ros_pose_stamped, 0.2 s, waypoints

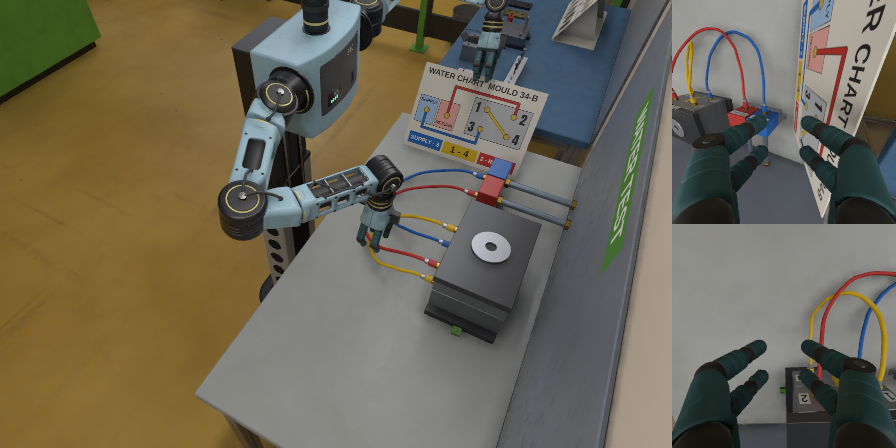R 348 -252 1064, -3 1 -100, 3 100 0, 35, tips 19 -26 131, 19 26 131, -19 25 131, -19 -26 131. L 393 462 1128, 13 -39 -91, -1 92 -39, 34, tips 19 25 131, 19 -25 131, -19 -25 131, -19 26 131. Base. Camera 611 -926 1981, -31 56 -77, 88 47 -1
right_pose: {position: {x: 0.3476, y: -0.2522, z: 1.0640}, orientation: {x: -0.015, y: -1.000, z: -0.003, w: 0.015}}
right_gripper: {position: 0.0349}
right_thumb: {thumb_x: 0.0187, thumb_y: -0.0255, thumb_z: 0.1312}
right_index: {index_x: 0.0186, index_y: 0.0256, index_z: 0.1309}
right_middle: {middle_x: -0.0186, middle_y: 0.0252, middle_z: 0.1312}
right_ring: {ring_x: -0.0186, ring_y: -0.0255, ring_z: 0.1309}
left_pose: {position: {x: 0.3925, y: 0.4618, z: 1.1284}, orientation: {x: -0.016, y: 0.978, z: -0.200, w: 0.062}}
left_gripper: {position: 0.0341}
left_thumb: {thumb_x: 0.0189, thumb_y: 0.0249, thumb_z: 0.1313}
left_index: {index_x: 0.0186, index_y: -0.0254, index_z: 0.1311}
left_middle: {middle_x: -0.0186, middle_y: -0.0255, middle_z: 0.1310}
left_ring: {ring_x: -0.0186, ring_y: 0.0256, ring_z: 0.1310}
base: {forward: 0.0000, left: 0.0000, turn_left: 0.000}

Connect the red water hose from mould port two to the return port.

right_pose: {position: {x: 0.3265, y: -0.2654, z: 1.0748}, orientation: {x: -0.015, y: -1.000, z: -0.002, w: 0.022}}
right_gripper: {position: 0.0350}
right_thumb: {thumb_x: 0.0187, thumb_y: -0.0253, thumb_z: 0.1311}
right_index: {index_x: 0.0186, index_y: 0.0252, index_z: 0.1308}
right_middle: {middle_x: -0.0186, middle_y: 0.0256, middle_z: 0.1310}
right_ring: {ring_x: -0.0186, ring_y: -0.0254, ring_z: 0.1308}
left_pose: {position: {x: 0.3870, y: 0.5232, z: 1.1329}, orientation: {x: -0.020, y: 0.975, z: -0.210, w: 0.067}}
left_gripper: {position: 0.0351}
left_thumb: {thumb_x: 0.0189, thumb_y: 0.0248, thumb_z: 0.1313}
left_index: {index_x: 0.0186, index_y: -0.0252, index_z: 0.1310}
left_middle: {middle_x: -0.0186, middle_y: -0.0253, middle_z: 0.1310}
left_ring: {ring_x: -0.0186, ring_y: 0.0254, ring_z: 0.1310}
base: {forward: 0.0005, left: 0.0000, turn_left: 0.000}
